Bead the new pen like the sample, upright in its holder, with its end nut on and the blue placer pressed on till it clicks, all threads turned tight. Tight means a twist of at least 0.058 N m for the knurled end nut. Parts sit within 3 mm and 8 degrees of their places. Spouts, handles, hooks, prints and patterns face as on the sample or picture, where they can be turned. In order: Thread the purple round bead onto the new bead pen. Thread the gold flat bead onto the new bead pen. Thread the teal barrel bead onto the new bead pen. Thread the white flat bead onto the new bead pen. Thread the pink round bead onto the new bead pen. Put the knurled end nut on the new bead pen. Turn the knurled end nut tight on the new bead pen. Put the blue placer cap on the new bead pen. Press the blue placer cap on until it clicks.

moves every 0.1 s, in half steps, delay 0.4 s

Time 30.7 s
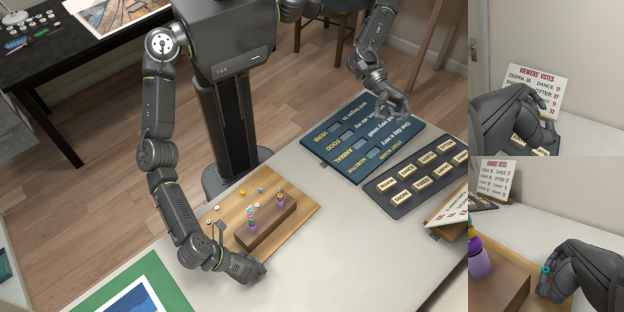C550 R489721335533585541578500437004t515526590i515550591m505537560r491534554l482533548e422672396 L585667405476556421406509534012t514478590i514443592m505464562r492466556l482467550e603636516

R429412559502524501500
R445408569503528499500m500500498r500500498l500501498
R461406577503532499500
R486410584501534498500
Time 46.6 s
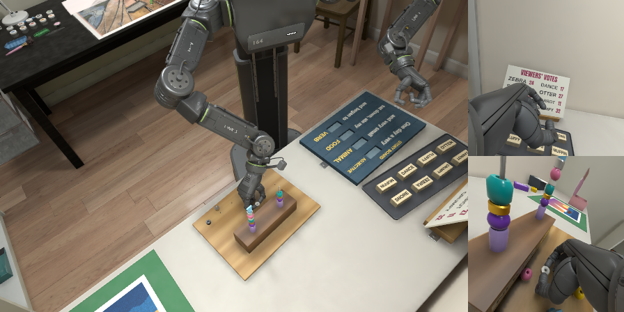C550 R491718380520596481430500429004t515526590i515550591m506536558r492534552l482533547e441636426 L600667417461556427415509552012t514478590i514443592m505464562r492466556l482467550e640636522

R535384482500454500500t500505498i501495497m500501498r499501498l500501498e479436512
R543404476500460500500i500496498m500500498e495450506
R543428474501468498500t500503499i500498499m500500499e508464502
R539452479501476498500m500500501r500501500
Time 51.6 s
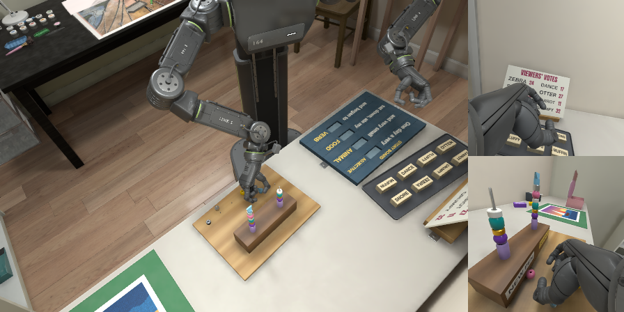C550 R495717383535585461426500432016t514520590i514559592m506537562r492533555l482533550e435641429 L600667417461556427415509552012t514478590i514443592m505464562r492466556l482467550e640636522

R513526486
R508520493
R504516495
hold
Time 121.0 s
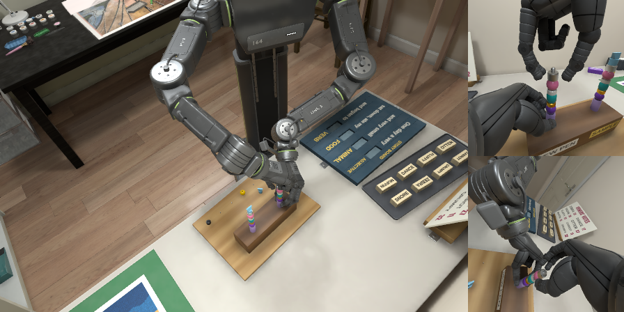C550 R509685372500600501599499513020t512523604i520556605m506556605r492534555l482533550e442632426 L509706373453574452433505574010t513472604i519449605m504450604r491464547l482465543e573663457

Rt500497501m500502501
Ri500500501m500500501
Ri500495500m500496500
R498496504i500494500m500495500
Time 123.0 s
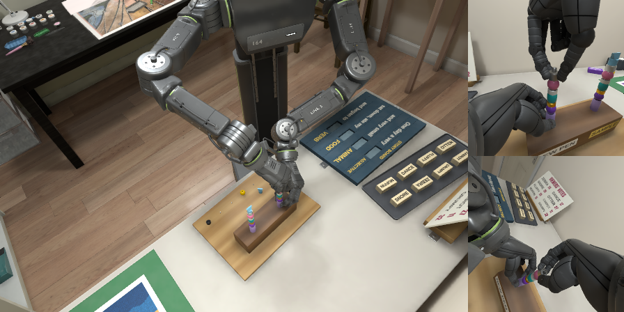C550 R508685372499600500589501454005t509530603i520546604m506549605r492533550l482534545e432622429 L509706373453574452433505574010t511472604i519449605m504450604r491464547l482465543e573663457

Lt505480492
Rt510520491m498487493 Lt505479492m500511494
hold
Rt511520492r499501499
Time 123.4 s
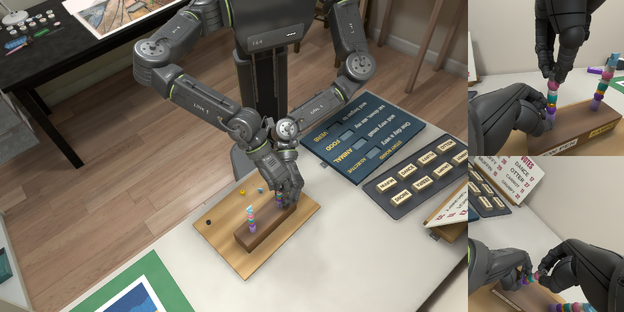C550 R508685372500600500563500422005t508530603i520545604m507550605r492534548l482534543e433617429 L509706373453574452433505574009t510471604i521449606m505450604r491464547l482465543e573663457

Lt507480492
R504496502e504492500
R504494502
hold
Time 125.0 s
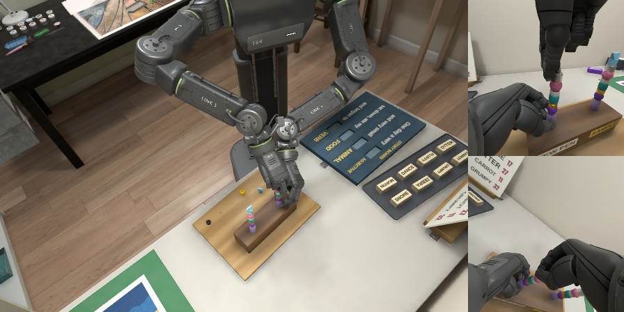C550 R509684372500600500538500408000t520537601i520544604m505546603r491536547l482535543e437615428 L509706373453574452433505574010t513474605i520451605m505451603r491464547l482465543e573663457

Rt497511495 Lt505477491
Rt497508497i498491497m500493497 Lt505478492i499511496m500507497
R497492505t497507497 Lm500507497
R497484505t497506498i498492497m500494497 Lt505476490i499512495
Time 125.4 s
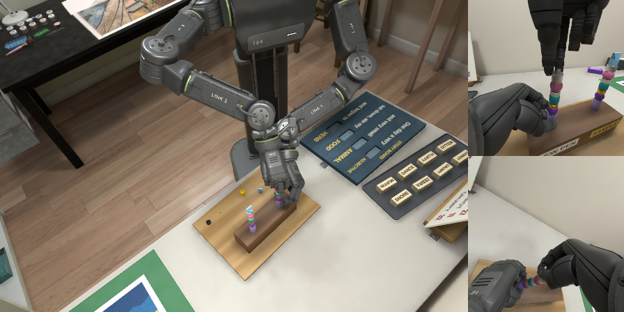C550 R509684372501600499523499403000t518539601i520546605m504545604r491536547l482535543e439615427 L509706373453574452433505574010t513474605i519451605m505452603r491464547l482465543e573663457

R497476505t496504498m500494497
R498474504t496501500i499495499m501497499e504482502 Lt505478492i498511496
Rt497494502i501501500m501503501r500498509l501498508e506484501
R501490503m501505502
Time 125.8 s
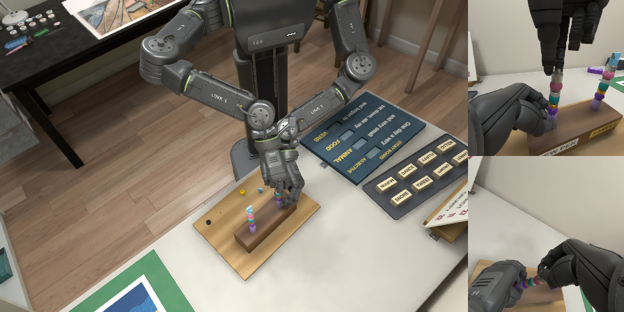C550 R509683372501600499523499403000t517539602i520546605m504545604r491536547l482535543e438615427 L509706373453574452433505574010t513474605i520450605m505452603r491464547l482465543e573663457

Lt503482494i497511496m500506498
Rt499498501r500500502l500500501 Lt503480493i497512495m500506497
Lt503481493i498511495
hold
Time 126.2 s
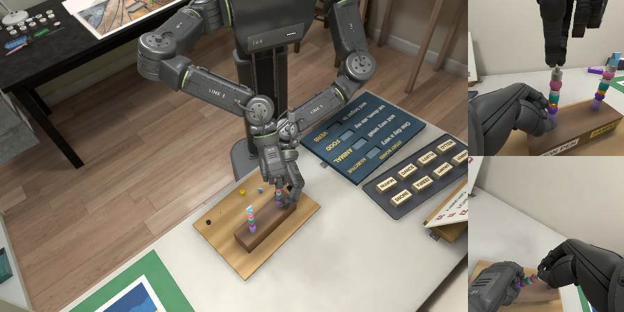C550 R509680372500600500523500403000t514534604i520546605m505545604r491534553l482533548e438612428 L509706373453574452433505574010t514473605i520450605m505451604r491464547l482465543e573663457

Lt503480492
R501500503l500500501 Lt503477491i498513495m500507496
Lt503476490i498514495m500508496
Lt503475489i497514494
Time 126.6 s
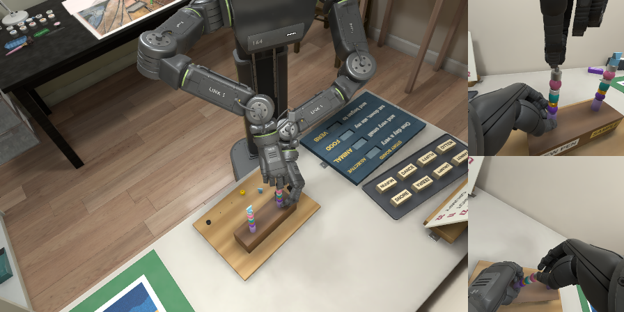C550 R509680372500600500523500403002t513532605i520547605m505547605r491534555l482533550e438612428 L509706373453574452433505574010t514473605i520449605m505451604r491464547l482465543e573663457

R501500503 Lm499509495
Lt504476490m499510496
hold
Lt503479492i499513495m500508496
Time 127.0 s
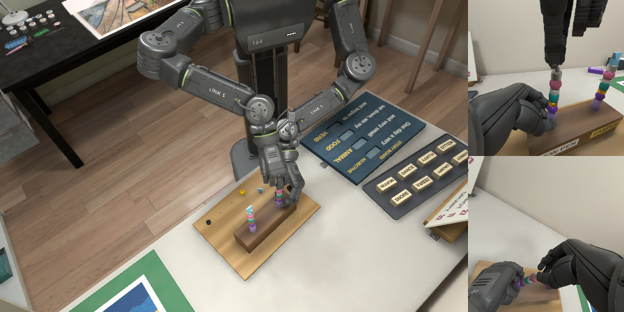C550 R509680372500600500523500403002t513532605i520547605m505547605r491534555l482533550e438612428 L509706373453574452433505574010t513473604i520449605m505451604r491464547l482465543e573663457

Rt500495500i500506500m500506500 Lt502489497i500507498m500504498
Rt500490500i500510500m500510500 Lt500499500i499500500m500500499
Lt500501500i499499500m500499500
R501498503500498500500 Lt500501500i499498500m500498501
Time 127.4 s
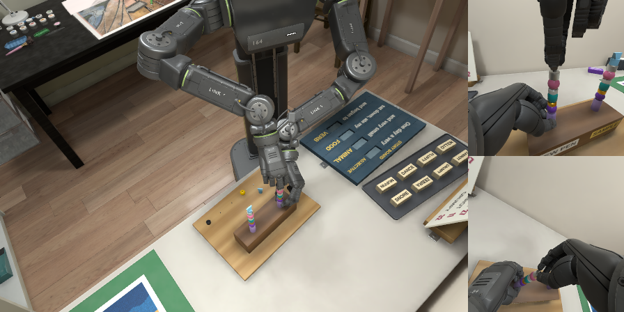C550 R509680372500600500523500403002t513532605i520547605m505547605r491534555l482533550e438612428 L509706373453574452433505574010t513472604i519449605m505451604r491464547l482465543e573663457

R501498503500476500500 Lt500501499i500498499m500497500
R501498503502438501500 Lt500502499i500497499m500496500
R499500502502404501500 Lt500506500i501495500m500493501r500501503l500500502
R498498499500388500500 Lt500505500m500495501l500501503
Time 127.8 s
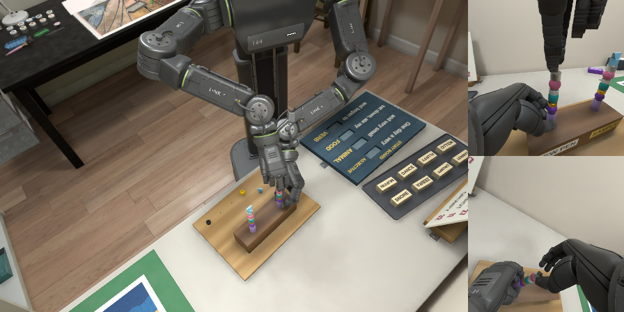C550 R509680372500600500523500403021t513523605i520556605m505556605r491534555l482533550e438612428 L509706373453574452433505574014t513475605i518447605m505450604r491464547l482465543e573663457

R498496499499384497500 Lm500496501r500502506l501502505
R501496498497382496500 Lt500501500i501499500r500501503l500501503
R502498501499380497500 Ll500500503
R504498502499378497500 Lr500500502l500500502
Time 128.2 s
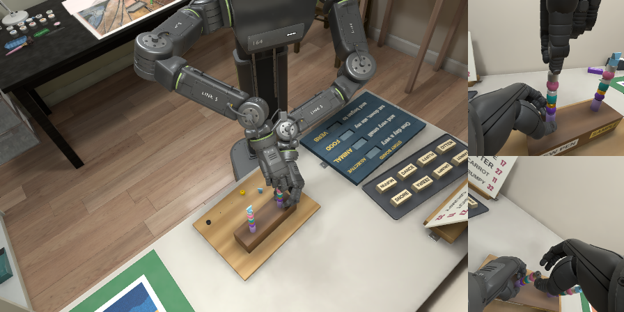C550 R508680373499600502564502423022t513522605i520556605m505557605r491534555l482533550e433615429 L509706373453574452433505574024t513479604i519442605m505443605r492465549l482466544e573663457

R503498504500394496500e569544477 Lr500500503
R505498504500432496500 Lr500500502
R502498505499468497500 Lr500500502l501500501
hold
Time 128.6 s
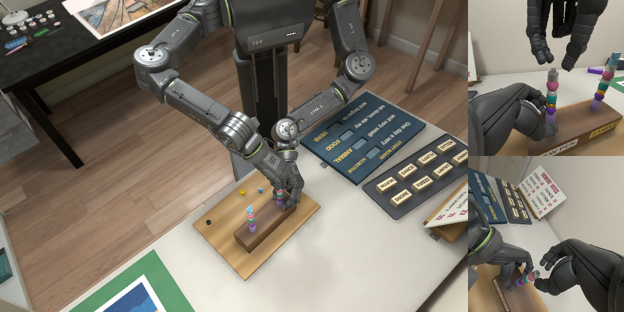C550 R508680372498600501597502474022t513522605i520557605m505557605r491534555l482533550e436626427 L509706373453574452433505574026t512480604i520441605m505442605r492466552l482467548e573663457

hold
hold
R501504503
R500508504
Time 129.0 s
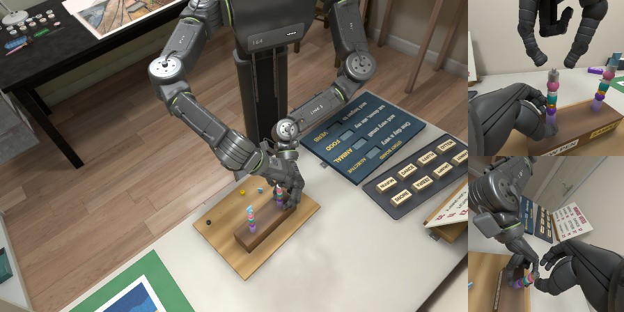C550 R508680372501600501599499513022t513522605i520557605m505557605r491534555l482533550e442629426 L509706373453574452433505574026t512480604i520441605m505442605r492466555l482467549e573663457

R500514504
R500516504
R501516503
R503516504
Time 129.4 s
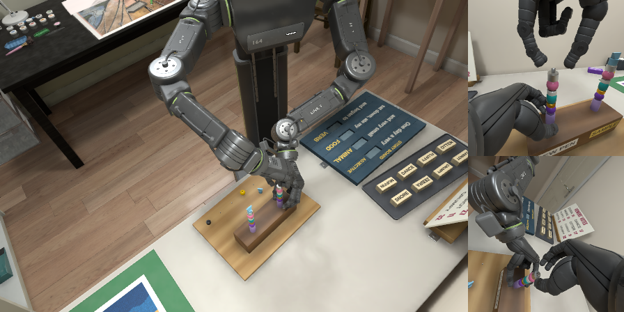C550 R508681372500600500599500513022t513522605i520557605m505557605r491534555l482533550e441629426 L509706373453574452433505574026t512480604i520441605m505442605r492466555l482467550e573663457

hold
hold
hold
hold
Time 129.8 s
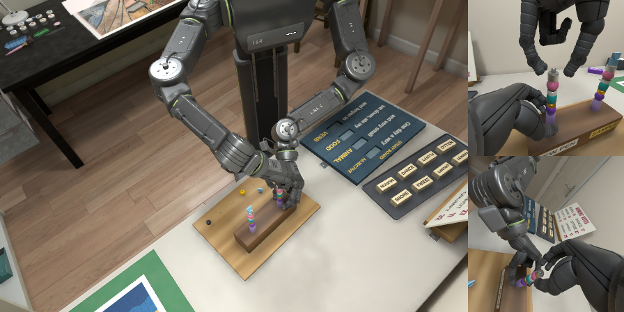C550 R508684372500600500599499513022t513522605i520557605m505557605r491534555l482533550e442631426 L509706373453574452433505574026t512480604i520441605m505442605r492466555l482467550e573663457

Lt500495500i500505500m501505500
Lt500490500i500510500m501509500
Lt501494499i500502500m500502500r500500499
Lt500500501i500501500m500501500r500501500
L501498503t500501500i500501500m500502500
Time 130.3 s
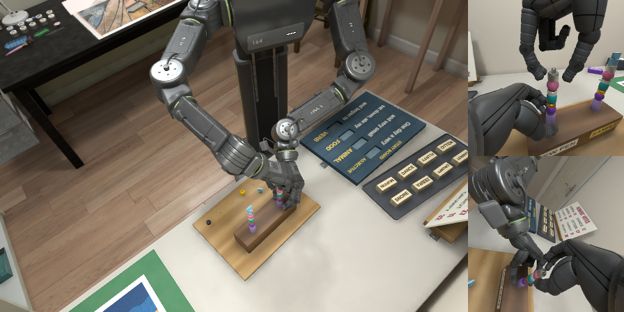C550 R508685372500600500599500513022t513522605i520557605m505557605r491534555l482533550e442631426 L509706373453574452433505574024t513479604i520442605m505443605r492466555l482467550e573663457

Lt501490497i499507498m500506498r500500499l500500499
Lt502479493i498511497m499510496r500500498l500500498
Lt503474489i498513495m499512494r500500497
Lm499511495l501500498
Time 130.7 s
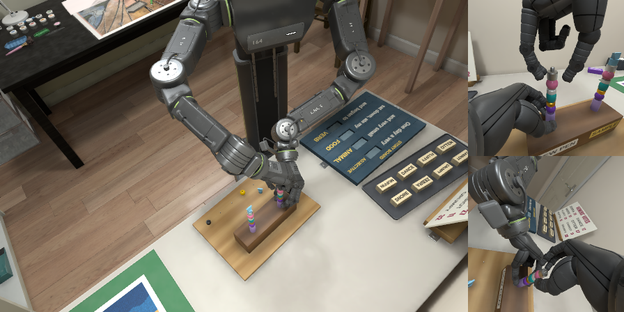C550 R508685372500600500599500513022t513522605i520557605m505557605r491534555l482533550e442631426 L509706373453574452433505574015t513475605i520447605m506448605r492467555l482467550e573663457

L501498503i498513495r500500498l501500498
Lr500500498
L501500503t502477490m500512495r500500498l500500498
Lr500500498l500500498
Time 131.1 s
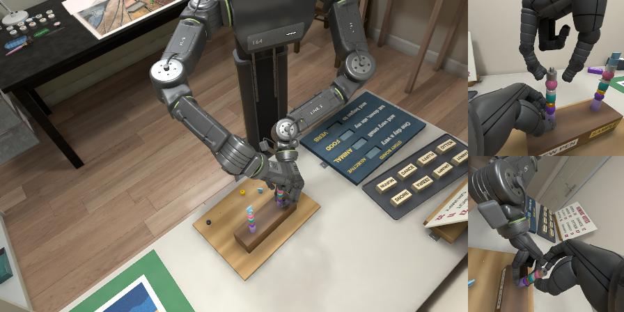C550 R508685372500600500599500513022t513522605i520557605m505557605r491534555l482533550e442631426 L509706373453574452433505574010t513472604i520449605m505450604r492467553l483467547e573663457

hold
Lm499512494r500499498l500499498
hold
hold
R502498501t500503499m500499500
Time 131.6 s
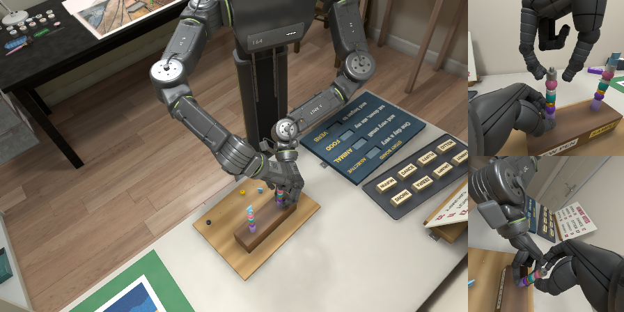C550 R508685372500600500599500513022t513522605i520557605m505557605r491534555l482533550e442631426 L509706373453574452433505574010t513472604i519449605m506450605r492467550l482467545e573663457

R504500500t500508498i499497499m500497499r500500499l500500499 Lr500499499l500499499
Rt500503500i499500500m500499500r501500500
Rt500506499i500498500m500498500r500500499
R501498503t501510497i500495499m500496498r500500497l501500498
Rt500496501i500500501m500500501r500500501l501500501 Lr499499499
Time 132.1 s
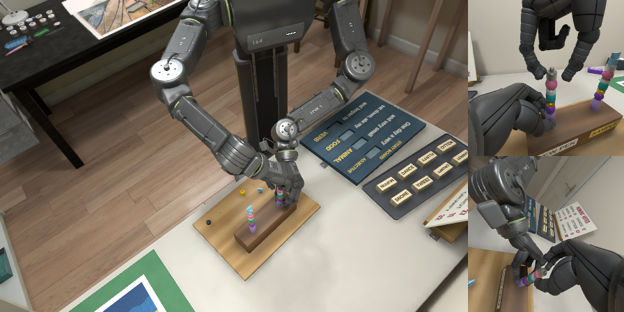C550 R509685372500600500599500513016t513526604i520555605m505555605r491534555l482533550e442631426 L509706373453574452433505574010t513472604i519449605m505450605r492466548l482465543e573663457

Ri500501501m500502501l500500501
Rt500498501m500501501r500500502
Rt501512497i499494498m499495498r500500499l500500499
R500496504499502502500t502522492i499490496m499490496r500500497l501500498
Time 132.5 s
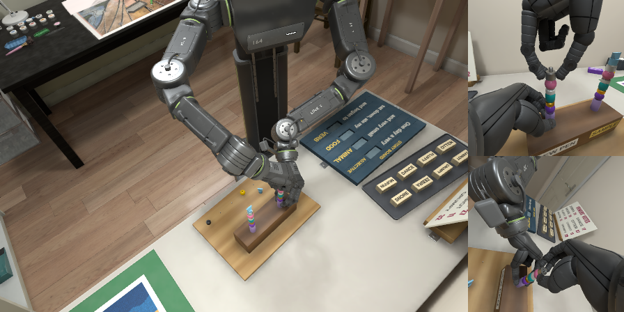C550 R509685372500600500599500513011t513530603i520553605m506553604r492534554l482533549e442631425 L509706373453574452433505574010t513472604i519449605m505450605r492465547l482465543e573663457

Rt500500501i500495500m500496500r500500501l501500500
R500496504500502500500t500501500i500499500m500499500r500500501l500500501
R501496503500502500500t501511496i499495498m500496498r500501499l500500499
Rt502522490i499492496m500493496r500500497
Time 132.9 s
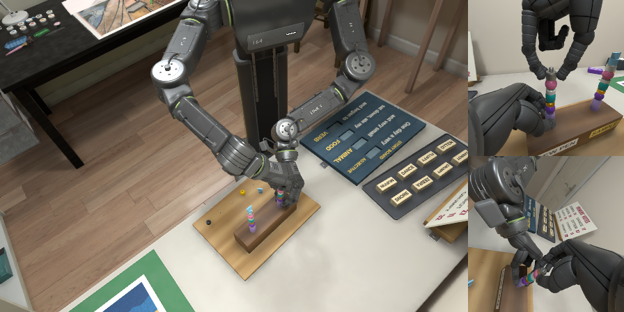C550 R508685372500600500599500513007t513532603i519552604m505551604r492534554l482533549e442631425 L509706373453574452433505574010t513472604i519449605m505450605r491464547l482465543e573663457

R501498503500502500500i499491497m500492496
R503498504500508500500i499490497m500491496r500500498l501500498
R501496503500540500500t501519492i498490497r500500498
R501498503499576502500r500500498l500500498e452468512
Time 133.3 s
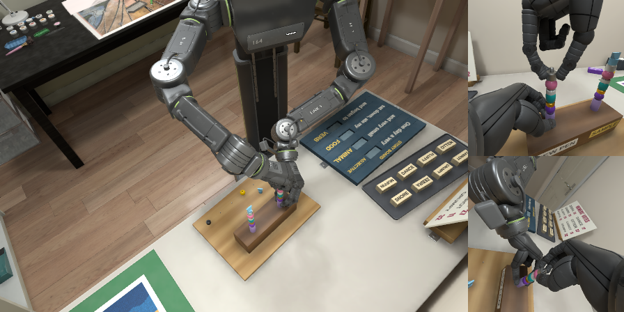C550 R508685372500600500599500512007t514531603i520551604m505551604r492534553l482533548e442631426 L509706373453574452433505574010t513472604i519449605m505450605r491464547l482465543e573663457

R500498504499602502500r500500498l500500498
R500496504498610499500
R502496505499610497500t505519492i498492497m499490496r500500498l500500498
R504496506499610497500
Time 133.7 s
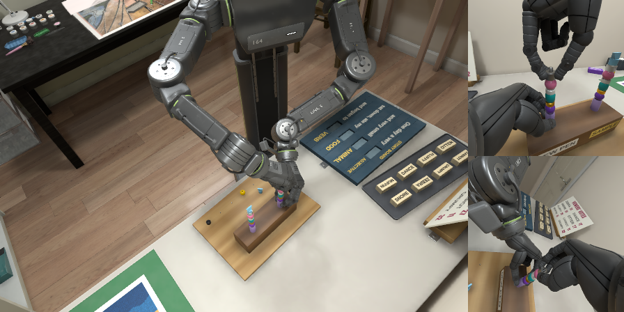C550 R508685372499600500599501484006t512532603i520550605m505551604r492534551l482533546e437629427 L509706373453574452433505574010t513472604i519449605m505450605r491464547l482465543e573663457

R504496506501610498500t509519492i499494498m499489495r500501498l500501499e530440497
R504496502499608497500
R503494499496580498500t511519492m500488495l500501499
R503494499496546498500 Lt504479491i498514495m499514493r500499500
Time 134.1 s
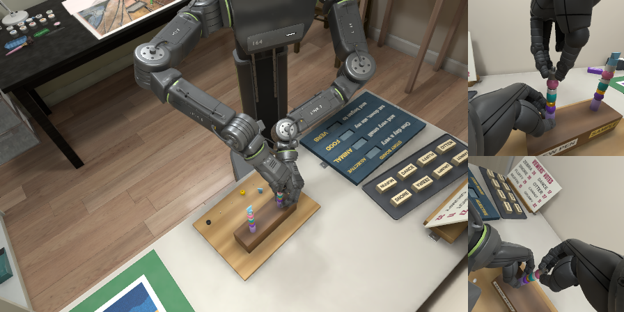C550 R508685373499600500574501433005t508532603i519548604m505552605r492534549l482533544e433617429 L509706373453574452433505574010t512471604i519448605m505449605r491464547l482465543e573663457

Rt510520491i498493497m501486493r499501499l500501499
Rt505519491m500485493
R502496501t499516492m500484492
Rt496511495i499494498m500492497r500501500
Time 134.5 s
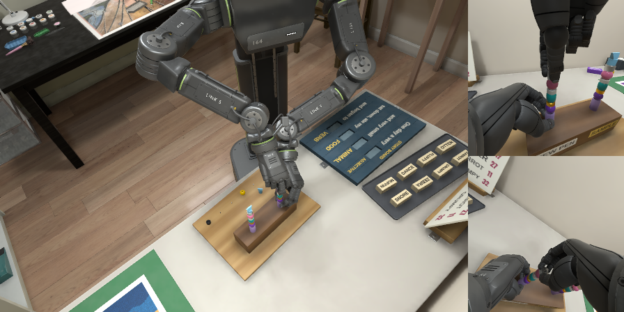C550 R508685373500600500532500405003t514534603i520547604m504553605r492535548l482535543e438613428 L509706373453574452433505574010t511471603i520448605m505449605r491464547l482465543e573663457

R501490503 Lt505477490i498512495m499512494
R500482504
R500474504t497511494i498490496m499492496
R500474504t499509496m499495498
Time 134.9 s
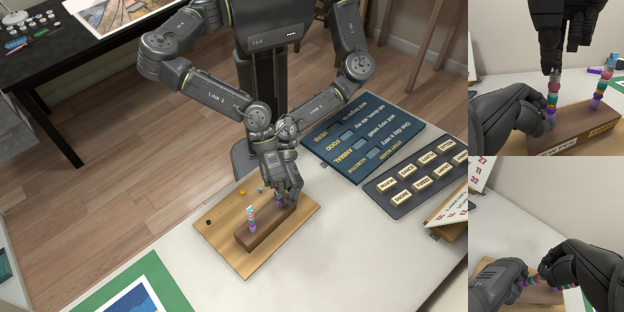C550 R509685372501600500531500405000t519542600i520547604m505546603r491535547l482535543e438613428 L509706373453574452433505574010t511472604i520450605m505450604r491464547l482465543e573663457

R501478503t499508496i498490496
Rt499506497i498491497m499495497
Rt499505498m500499500
Rt497488505i499500501m501506504r500498506l501498505
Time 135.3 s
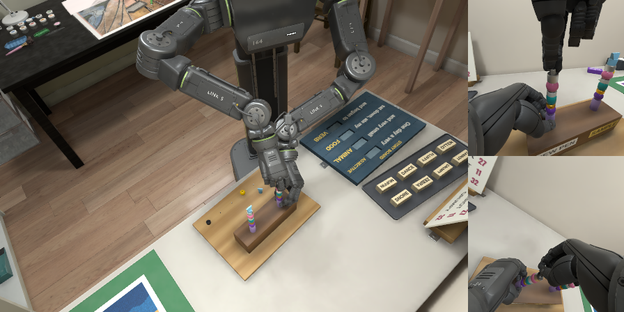C550 R509681372501600500531499405000t516544600i520549605m505542602r492536547l482535543e438612428 L509706373453574452433505574010t512473604i519450605m504450604r491464547l482465543e573663457

Ri499498500
R501498503t497488503i500501500m501508503 Lt502481493i499510496m500509496
R501492503t498487501i500507500m500511501l500500502 Lt501492498i500504499m500503499
R501486503t499486500i500512500m500513500r500500502 L501500503500498500500t500501500i500499500m500499500
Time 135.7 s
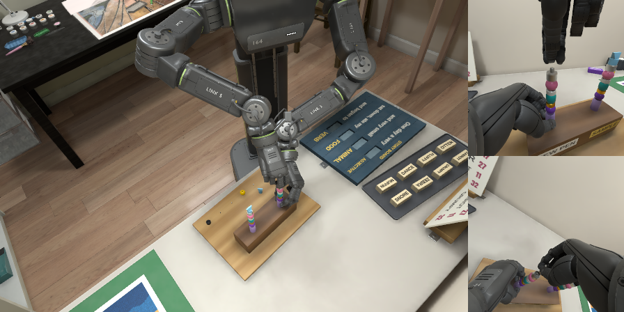C550 R508680373501600500531500405000t515542601i520549605m505541603r492535548l482535544e437611429 L509706373453574452433505574010t512472604i519450605m504450604r491464547l482465543e573663457

R501484503t500489500l500500501 Lt500501500i499499500
R501482503r500500502l500500501 Lt500502500i499498500m500498500
Rl500500501 L501498503500498500500t500502500i499498500m500498500
Rl500500501 Lt500505500i500495500m500494500r500500501l500500501
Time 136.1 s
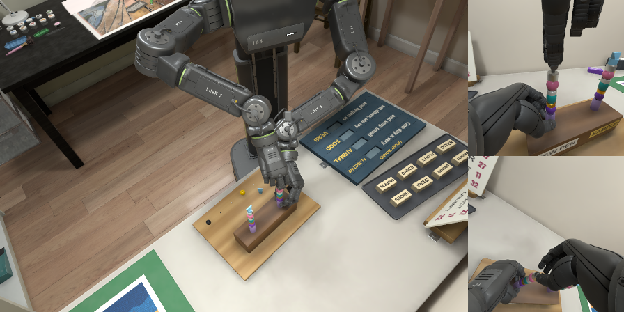C550 R508679373501600500531500405016t512525604i520554605m505554605r492534553l482533548e437610429 L509706373453574452433505574012t512474604i520449605m504450604r491464547l482465543e573663457

L507492508500500500500t500509500i500491500m500490501r500502503l500501503
L516486517500502500500m501491501r500501503
L529478527r500501505l501502504
L537474533l500500503
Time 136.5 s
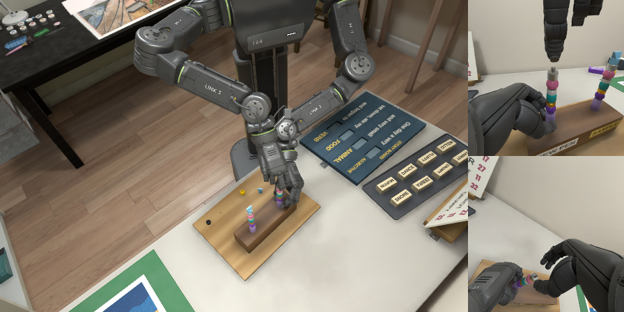C550 R508677373501600500531500405028t513519604i520559605m506559605r492534555l482533549e437609429 L509706373454574451432505573021t512478604i519444605m504445604r491464548l482465543e572663457

L535474533i501499500r500500503
L529478527l500500501e541492506
R501498503 L518484518r500500502l500500501
L508492511
